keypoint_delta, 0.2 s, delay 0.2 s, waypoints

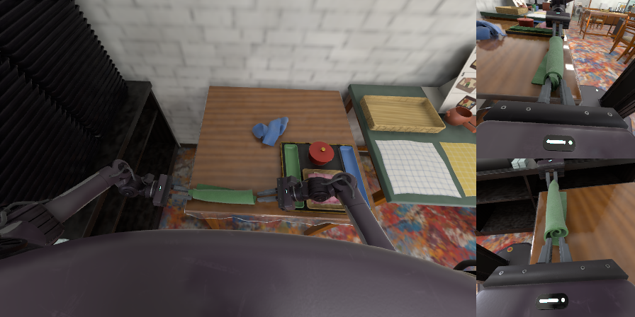R 88 699 233, -86 50 4, 5 1 100, 13. L -191 709 246, 95 31 -5, -6 0 -100, 17. Base. Head 3 60. Camera 1433, 0 87 50, 100 0 0

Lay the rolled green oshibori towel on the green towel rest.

R500500500501502501500501501 L490498500500500500500500500 B500501500
